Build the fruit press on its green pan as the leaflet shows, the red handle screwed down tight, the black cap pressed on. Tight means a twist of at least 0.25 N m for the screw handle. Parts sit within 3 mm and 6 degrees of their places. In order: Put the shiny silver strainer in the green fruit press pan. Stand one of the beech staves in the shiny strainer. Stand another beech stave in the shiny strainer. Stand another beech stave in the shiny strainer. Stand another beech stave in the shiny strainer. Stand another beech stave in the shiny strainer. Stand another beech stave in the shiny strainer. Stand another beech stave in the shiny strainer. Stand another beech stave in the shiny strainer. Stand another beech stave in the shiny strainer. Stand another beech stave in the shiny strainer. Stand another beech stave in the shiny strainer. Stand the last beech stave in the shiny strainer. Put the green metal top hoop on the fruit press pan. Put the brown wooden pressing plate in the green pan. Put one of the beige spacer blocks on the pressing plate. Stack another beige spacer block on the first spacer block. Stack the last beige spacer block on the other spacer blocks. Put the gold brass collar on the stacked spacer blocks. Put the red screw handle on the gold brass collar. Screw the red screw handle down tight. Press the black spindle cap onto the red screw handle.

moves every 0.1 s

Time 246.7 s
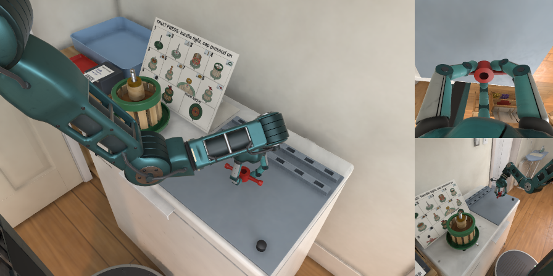C545 R527671385500600500545500411029t500478651i520511651m479512651e473619350

R459479546500492500500i485493493m516490492
R459479546500492500500i485493493m516490492
R458480546501492501500i485493493m516490492
R457480545501493501500i485494493m516490492
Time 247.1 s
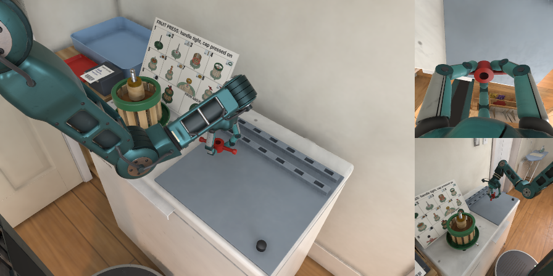C545 R509662405500600500555500417029t500478651i520511651m479512651e465622356

R457478545501493500500i485494493m516490492
R457478544501492500500i485494493m516490492
R456477543501492501500i485494493m516490492
R456477543500492501500i485494493m516490492
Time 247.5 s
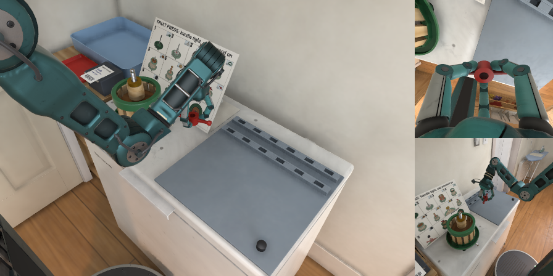C545 R490653423500600500564500423029t500478651i520511651m479512651e460622364

R456476543501492501500i485494493m516490492
R456476541501492501500i485494493m516490492
R455474540501491501500i485494493m516490492
R455473539501491500500i485494493m516490492
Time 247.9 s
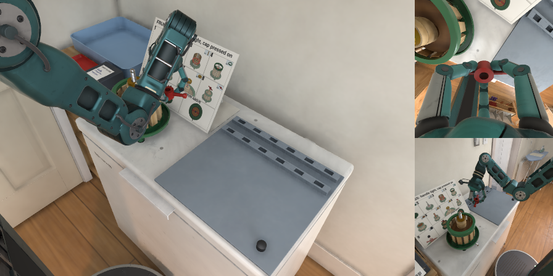C545 R471643440500600501574501432029t500478651i520511651m479512651e456618376

R455473538501491500500i485494493m516490492
R455473537501491501500i485494493m516490492
R458475534501491501500i485494493m516490492
R462479530500491500500i485494493m516490491
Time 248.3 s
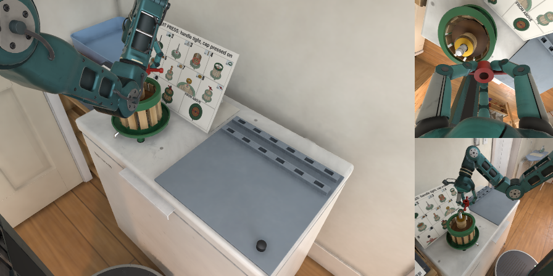C545 R452632456499600501582501443029t500478651i520511651m479512651e451611390

R469486523500491500500i485494493m516490491
R477493516500493500500i485495493m516490492
R485501510500496500500i485495493m516490492
R492505505500497500500i485495493m516490492
